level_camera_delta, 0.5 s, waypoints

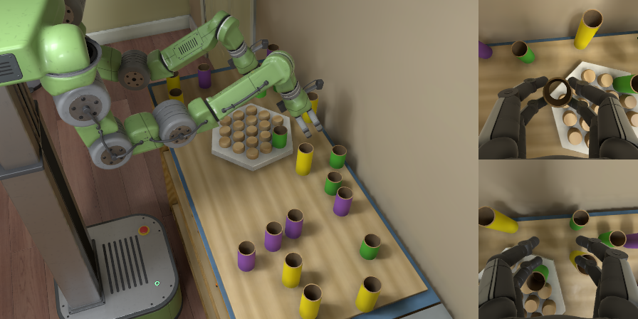R 206 1013 1079, 43 90 11, 29 -1 -96, 57, tips 19 -37 147, 18 36 147, -18 36 146, -18 -36 146. L 64 1018 1284, 44 89 12, 23 2 -97, 29, tips 19 22 147, 18 -23 147, -18 -23 146, -18 22 146. Base. Camera 1165, 0 74 68, 100 0 0

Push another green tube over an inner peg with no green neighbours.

R589526466502506497501t500500500i500500500m500500500r500499500 L516515408500510501485t500491497i500511497m500511497r500489497 B500500500
